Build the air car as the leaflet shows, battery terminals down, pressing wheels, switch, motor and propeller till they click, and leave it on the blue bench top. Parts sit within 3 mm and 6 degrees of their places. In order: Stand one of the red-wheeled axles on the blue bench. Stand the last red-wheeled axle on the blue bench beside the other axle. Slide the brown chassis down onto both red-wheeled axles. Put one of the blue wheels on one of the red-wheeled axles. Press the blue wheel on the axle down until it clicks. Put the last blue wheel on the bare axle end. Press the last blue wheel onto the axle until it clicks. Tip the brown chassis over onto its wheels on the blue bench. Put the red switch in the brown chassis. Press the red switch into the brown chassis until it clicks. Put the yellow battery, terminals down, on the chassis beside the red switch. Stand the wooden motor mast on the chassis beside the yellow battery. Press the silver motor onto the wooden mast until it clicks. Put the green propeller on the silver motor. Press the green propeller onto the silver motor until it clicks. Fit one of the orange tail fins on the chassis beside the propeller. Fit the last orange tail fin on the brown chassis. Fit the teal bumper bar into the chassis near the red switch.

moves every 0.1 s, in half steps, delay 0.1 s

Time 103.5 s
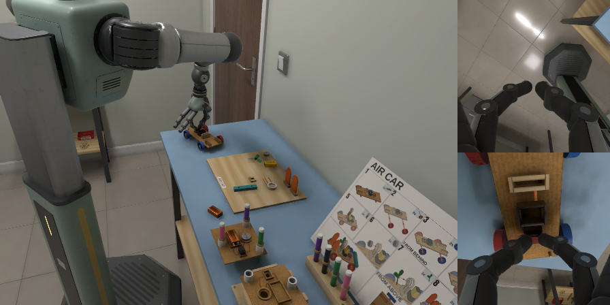C531 R472671590493600499419493441006t500489643i523602629m500513646r477602629e503569529 L362587622500600500580500440003t500511645i523399631m500491646r477399631e305493578

R498516492t500504499i500496504m500489496r500497503
R498510492i500496503m500487496r500496503
R499502494t500505499i500497502m500487496r500495504
R499496494t500506498i500499501m500487495r500495504
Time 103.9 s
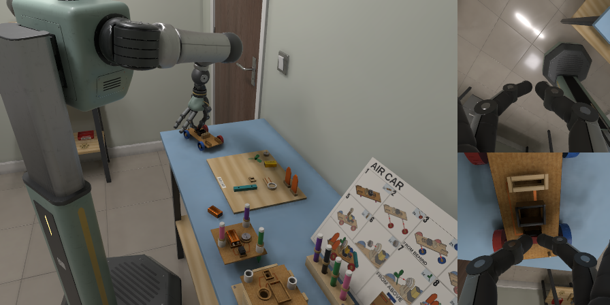C531 R472671590492600498419493441004t500489643i523596635m500511645r477598632e503569529 L362587623500600499580500440003t500511645i523399631m500491646r477399631e305494578

R500496496t500507498m500486494
Rt500508497i500502498m500485493r500496503
R500498496t500509496i500500499m500484492r500495504
R500498496t500510496i500498501m500483492r500494504
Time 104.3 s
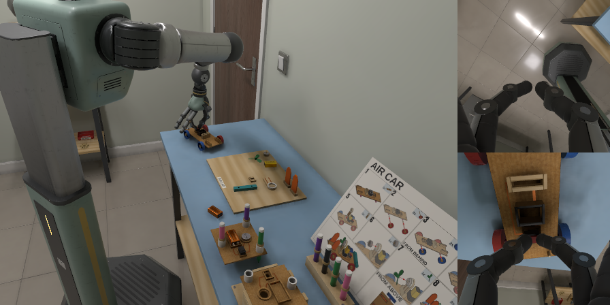C531 R472671589492600498419492441004t500489644i523595635m500510646r477594636e503569529 L362587623500600499580500440003t500511645i523399631m500491646r477399631e305494578

Ri500496503r500495503
Rt500504498i500500501m500490495r500500499
R501496497t500492500i500505496m500504499r500509494
Rt500484501i500509493m500515501r500513490
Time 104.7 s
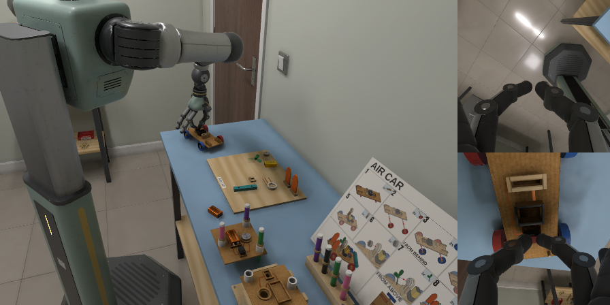C531 R472670589492600498419492441004t500488644i523595636m500510645r477592637e503569529 L362587623500600499580500440003t500511645i523399631m500491646r477399631e305494578

R501494497t500483501i500508493m500518502r500511492
R501484497t500488501m500513502
R503474494499498498500
R521474479499490494500t500498500
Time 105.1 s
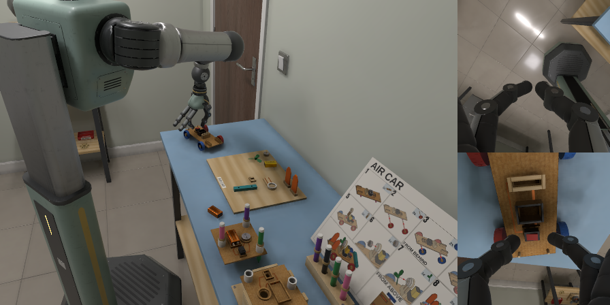C531 R472668589492600498420492441035t500473645i523600632m500526647r477603629e504568529 L362587623500600499580500440003t500511645i523399631m500491646r477399631e305494578

R545476461501480490500i500503498
R570486441501472486500e542468465
R585494426501466481500i500503497
R592498422500462479500
